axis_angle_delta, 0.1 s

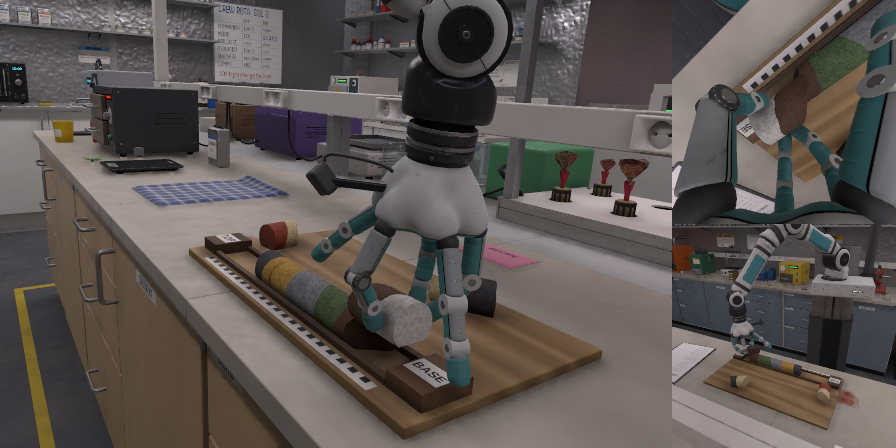R 521 -350 71, 3 13 -99, 98 -18 1, 35, tips 0 -42 146, 112 -37 129, 9 14 145, -9 15 145, -100 -33 140. Camera 138 -648 275, 66 70 -25, 73 -68 4

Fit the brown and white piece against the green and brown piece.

position: 0.0 0.2 -1.1; rotation: 0.74 0.19 -0.64 0.2; gripper: 2.0; thumb: 0.0 2.5 -1.0; index: 0.0 0.0 0.0; middle: 0.1 -1.7 -0.7; ring: -0.1 -1.9 -0.9; little: -0.1 0.0 0.0
